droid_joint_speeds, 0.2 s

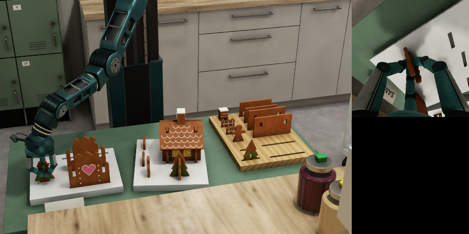R joints 50 37 49 -16 -50 -161, 408 -437 64, -9 0 -100, -43 90 4, 4, tips 0 -8 151, 14 8 153, -6 4 152. Torso joints 811. Base. Camera 1893 -441 1030, -84 26 -47, 30 95 -1

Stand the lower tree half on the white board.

[0.00, 0.02, -0.09, -0.02, 0.07, 0.03, 1.00, 0.000, 0.000, 0.000, 0.000, 0.000, 0.000, 0.000, 0.000, 0.000, 0.000, 0.000, 0.000, 0.00]
